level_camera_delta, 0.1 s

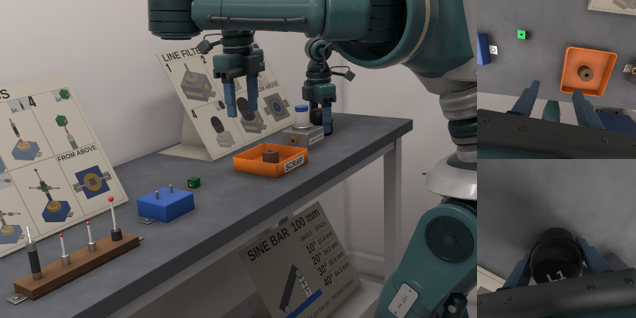R 193 406 1554, -1 100 0, 28 1 -96, 70. L -13 268 1228, 0 100 0, 69 0 72, 55. Base. Camera 428, -2 30 95, 100 8 0

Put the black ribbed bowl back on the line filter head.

R500495500500500500484 L500500500 B500500500
